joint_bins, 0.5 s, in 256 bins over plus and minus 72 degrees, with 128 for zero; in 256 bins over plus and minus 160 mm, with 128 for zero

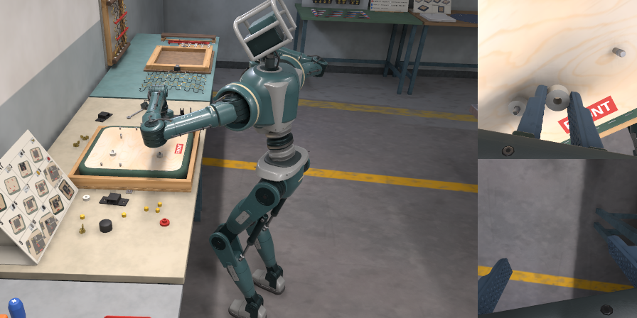R joints 130 103 -116 121 -90 106 -115, 294 -455 186, 0 0 -100, 71 70 0, 110. L joints 72 54 -72 115 82 -97 44, 408 225 123, -1 0 -100, -26 -97 0, 25. Torso joints 398. Base. Camera -706 1581 1030, 41 -76 -50, -87 -50 4

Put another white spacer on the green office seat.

128 128 128 128 128 128 128 255 132 100 126 104 123 126 131 43 128 128 128 128
